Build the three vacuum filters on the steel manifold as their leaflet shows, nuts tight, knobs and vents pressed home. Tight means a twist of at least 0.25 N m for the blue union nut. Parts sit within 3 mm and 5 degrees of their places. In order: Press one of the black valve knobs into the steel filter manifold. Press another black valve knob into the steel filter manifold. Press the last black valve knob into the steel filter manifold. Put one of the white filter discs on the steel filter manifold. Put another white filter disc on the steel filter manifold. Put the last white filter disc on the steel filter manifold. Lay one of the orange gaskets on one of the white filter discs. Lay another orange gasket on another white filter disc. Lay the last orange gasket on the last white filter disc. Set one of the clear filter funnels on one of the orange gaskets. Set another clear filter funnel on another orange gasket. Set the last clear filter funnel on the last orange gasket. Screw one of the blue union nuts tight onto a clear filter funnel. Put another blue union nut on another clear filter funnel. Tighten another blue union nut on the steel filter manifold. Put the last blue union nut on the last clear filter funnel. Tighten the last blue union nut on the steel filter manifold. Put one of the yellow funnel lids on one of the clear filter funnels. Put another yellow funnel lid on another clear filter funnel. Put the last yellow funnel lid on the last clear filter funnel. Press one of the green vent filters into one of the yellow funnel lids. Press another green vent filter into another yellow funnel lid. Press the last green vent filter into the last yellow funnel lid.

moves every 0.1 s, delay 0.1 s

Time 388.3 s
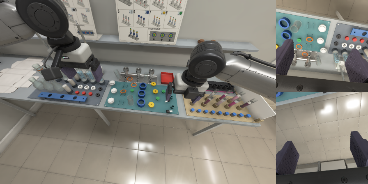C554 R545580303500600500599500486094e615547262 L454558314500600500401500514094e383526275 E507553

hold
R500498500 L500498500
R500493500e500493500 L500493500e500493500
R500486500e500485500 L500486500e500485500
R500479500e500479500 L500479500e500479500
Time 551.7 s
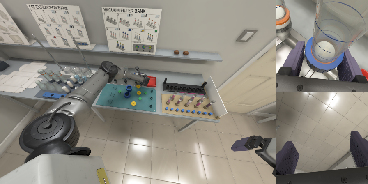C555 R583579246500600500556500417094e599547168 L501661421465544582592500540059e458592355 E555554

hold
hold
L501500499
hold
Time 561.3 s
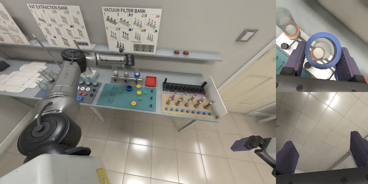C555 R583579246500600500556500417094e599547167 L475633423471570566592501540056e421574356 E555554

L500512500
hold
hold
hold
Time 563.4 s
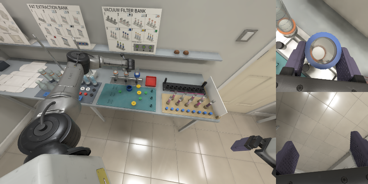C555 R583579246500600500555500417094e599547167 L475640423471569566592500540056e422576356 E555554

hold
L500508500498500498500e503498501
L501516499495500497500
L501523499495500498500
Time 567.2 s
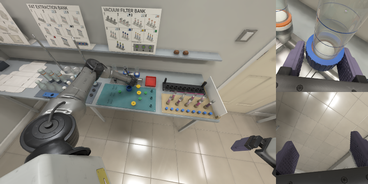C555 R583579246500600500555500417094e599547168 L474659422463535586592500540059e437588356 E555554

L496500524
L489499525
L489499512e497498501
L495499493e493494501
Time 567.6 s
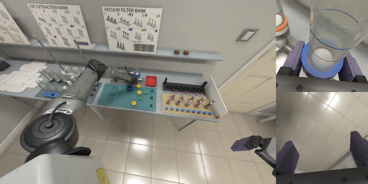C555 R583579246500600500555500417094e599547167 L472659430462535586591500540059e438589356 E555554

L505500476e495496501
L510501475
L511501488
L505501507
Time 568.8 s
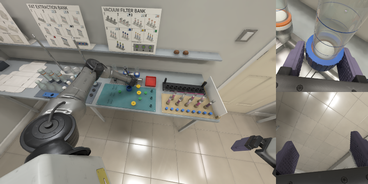C555 R583579246500600500555500417094e599547168 L474659422463535586592500540059e437588356 E555554

L496500524
L490499524e502499500
L489499511e497498501
L495499493e493497501
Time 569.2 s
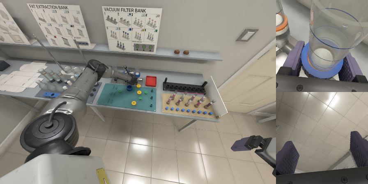C555 R583579246500600500556500417094e599547167 L472659429462535586592500540060e438589356 E555554

L504501477e493497500
L510501476e499499500
L511501488e506501500
L505501507e509502500
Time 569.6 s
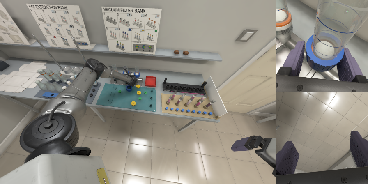C555 R583579246500600500555500417094e599547168 L474660422463535586592500540060e438588357 E555554

L496500523
L490500524
L489499512
L495499493
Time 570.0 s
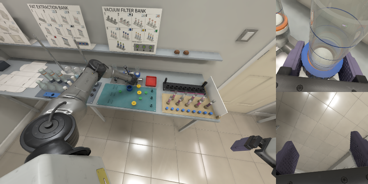C555 R583580246500600500555500417094e600547167 L472660429462535586592500540059e439589356 E555554

L504500476
L510501476
L511501488
L505501507
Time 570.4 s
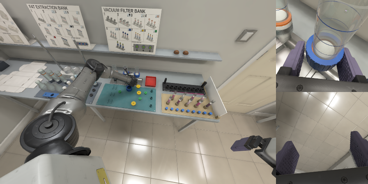C555 R583579246500600500555500417094e599547168 L474660422463535586592500540059e438589356 E555554

L496500523
L490500524
L489499512
L495499493
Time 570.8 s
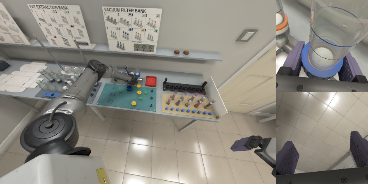C555 R583579246500600500555500417094e600547167 L472660429462535586591500540060e438590356 E555554

L504500476e495495501
L510501476e501496501
L511501488
L505501507
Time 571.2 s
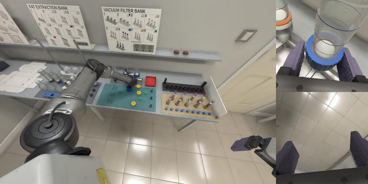C555 R583579246500600500555500417094e599547168 L474660422463535586592500540059e438588357 E555554

L496499524
L489499524
L489499512
L495500493
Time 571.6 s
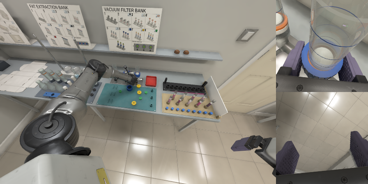C555 R583579246500600500555500417094e600547168 L473660429462535586591500540060e439589356 E555554

L504501476
L510501475
L511501488
L508501500
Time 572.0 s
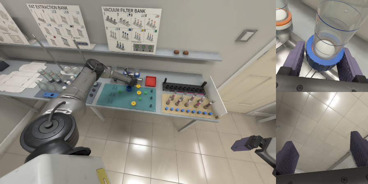C555 R583579246500600500555500417094e599547168 L474660422463535586592500540059e438589356 E555554

hold
L503500501
hold
hold
L497500515
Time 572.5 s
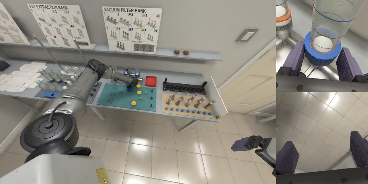C555 R583579246500600500555500417094e600547168 L476660423462535586591500541060e439589356 E555554

L491500526
L489499521
L491499504
L499500484e494494501
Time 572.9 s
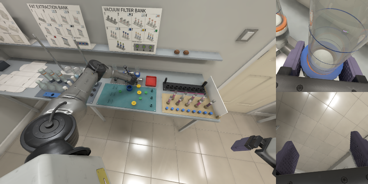C555 R583579246500600500555500417094e599547167 L472660429462535586591500540059e438589356 E555554

L508501473
L512501480
L509501497
L500500517
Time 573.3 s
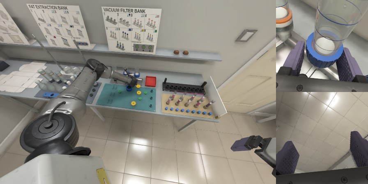C555 R583579246500600500555500417094e599547168 L474660422463535586592500540059e438588357 E555554

L492500527
L489499519
L491499502
L499500484
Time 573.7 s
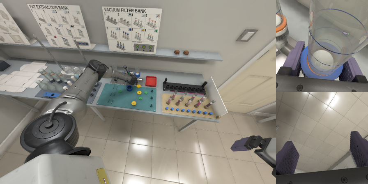C555 R583579246500600500555500417094e599547167 L472660429462535586592500540059e438589356 E555554

L508501474
L511501481
L509501497
L501500516
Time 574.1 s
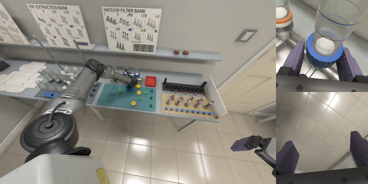C555 R583579246500600500555500417094e599547168 L475660422462535586592500540059e438589356 E555554

L492500526
L489500519
L491499503
L499500484e494494501
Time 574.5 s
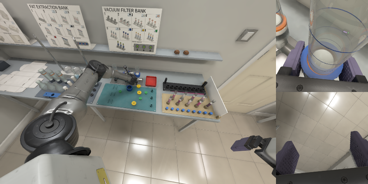C555 R583579246500600500555500417094e599547167 L472660429462535586592500540059e438590356 E555554

L508501474
L512501479
L510502494
L501501514
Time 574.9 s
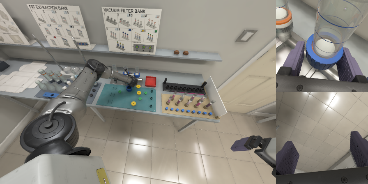C555 R583579246500600500555500417094e599547168 L475661422462535586592500540059e439589356 E555554

L492499527
L487498523
L490498506
L499499486
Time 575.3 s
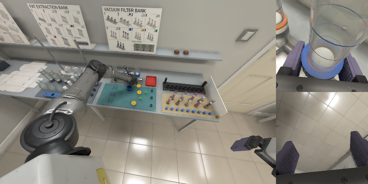C555 R583579246500600500555500417094e599547167 L472660429462535586591500540059e438590356 E555554

L508501474
L505502485
L500502503
L497501510
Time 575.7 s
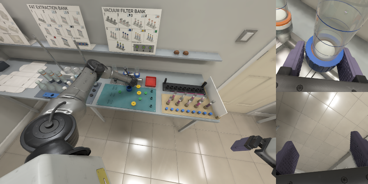C555 R583579246500600500555500417094e599547168 L474661424462535586592500540060e438589356 E555554

hold
hold
hold
hold
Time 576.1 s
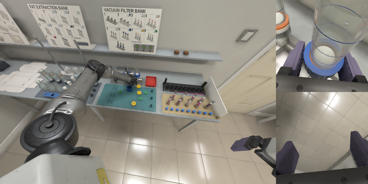C555 R583579246500600500555500417094e599547167 L473661427462535586592500540059e438590356 E555554

hold
L500500501501500500495
hold
hold
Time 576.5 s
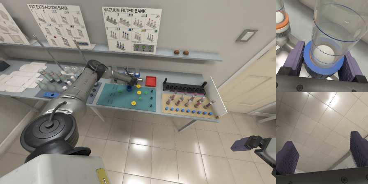C555 R583579246500600500555500417094e599547167 L473661427462534586592500540058e438590356 E555554

L500500499500500500495
hold
hold
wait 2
L501500500500507500500
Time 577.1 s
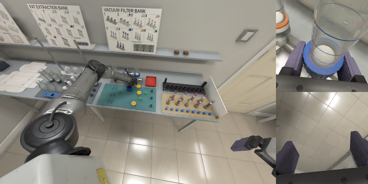C555 R583579246500600500555500417094e599547167 L473661427462534586592500540057e438590356 E555554

L502500500500515500500
L502500500500522500500
L503500499500525500500e476488500
L504501498500526500500
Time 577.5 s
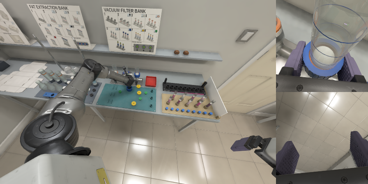C555 R583579246500600500556500417094e599547167 L474660427484534593599500517056e431587356 E555554

L503501498500525500505
L503500498499522500500
L502500498499517500500
L502500499500511500500
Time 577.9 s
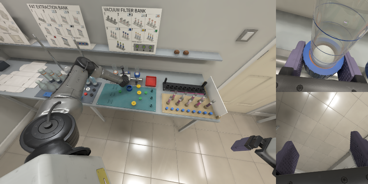C555 R583579246500600500555500417094e599547167 L474660427509535593600500491057e424584355 E555554

hold
hold
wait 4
L501500498500502500512
hold
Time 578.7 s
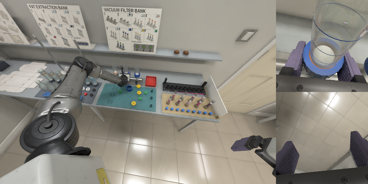C555 R583579246500600500555500417094e599547167 L475660427512534593599500487056e423584355 E555554

hold
hold
L499500501
hold
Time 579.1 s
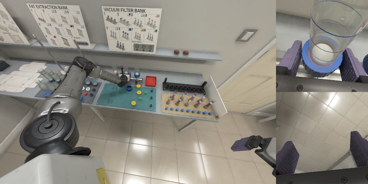C555 R583579246500600500556500417094e599547168 L475660427514534593599500486068e422584355 E555554

L499500497
L499500491
L499498483498499500500
L501494475496496500500
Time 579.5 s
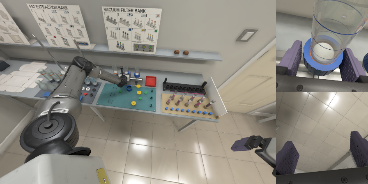C555 R583579246500600500556500417094e599547167 L474660424514535593599500485068e420583355 E555554

L505492467492492500500
L510496460487487501500
L513501456483482500500
L514504455481479499500
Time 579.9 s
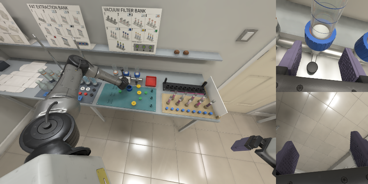C555 R583579246500600500555500417094e599547167 L477658410501547588600500499068e419580355 E555554

L514507453480479497500e519498505
L515511452480480496500
L512513460484483497500
L508515474490489498500
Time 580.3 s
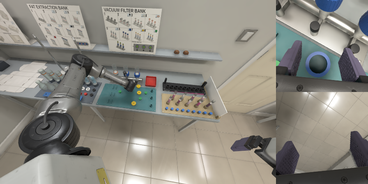C555 R583580246500600500555500417094e599547167 L482662390480570569596500528068e426581357 E555554

L504513487495494498500
hold
hold
hold
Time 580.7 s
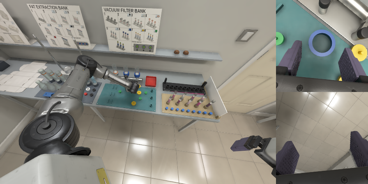C555 R583580246500600500555500417094e599547167 L483666385476574563594500535068e429583357 E555554

L499509504
L497517507
L497522508
L497520508
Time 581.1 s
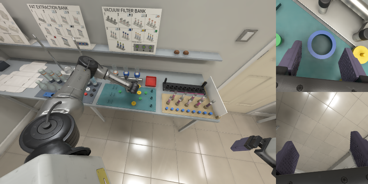C555 R583580246500600500555500417094e599547167 L483670387476574562593500536068e430585357 E555554

L498516506
L499510503
hold
L500501500
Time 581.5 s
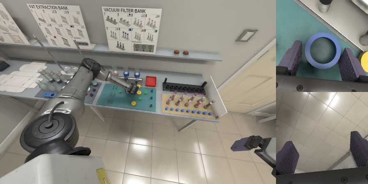C555 R583579246500600500555500417094e599547167 L482676390476574563593500536068e432587356 E555554

hold
hold
L500500500500500500480
hold
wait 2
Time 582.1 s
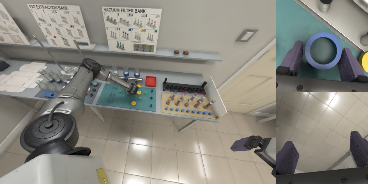C555 R583580246500600500555500417094e599547167 L482676390476574563594500535056e432587356 E555554

hold
hold
L500495500
L500486500500500500490
L499473502500499500500
